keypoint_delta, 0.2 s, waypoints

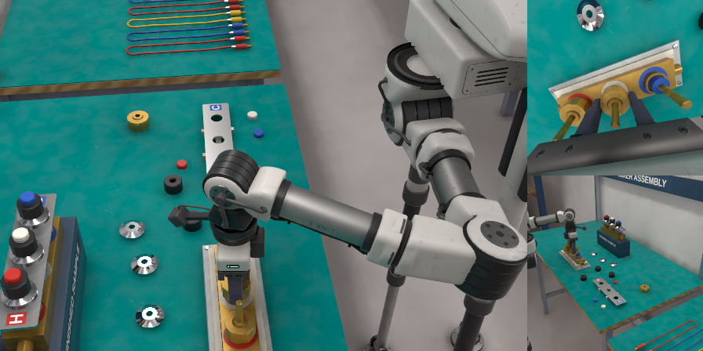R -42 879 713, 1 100 0, 0 0 100, 47. Base. Camera 959, 0 67 74, 100 0 0

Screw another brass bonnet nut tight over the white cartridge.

R499501499495500485505500515 B500500500
